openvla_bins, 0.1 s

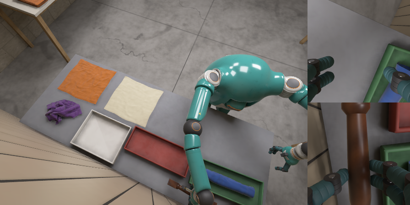R 211 507 891, -3 44 90, 42 -81 41, 24, tips 0 -20 145, 12 20 146, -12 21 146. L 683 324 901, -3 51 86, -8 86 -51, 67, tips 0 43 145, 12 -41 147, -12 -42 146. Base. Camera 1116, 2 -42 -91

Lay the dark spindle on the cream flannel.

129 127 127 128 128 128 18 128 128 128 128 128 128 128 128 128 128 128 128 128 128 128 136 128 128 128 128 128 128 128 128 128 128 128 128
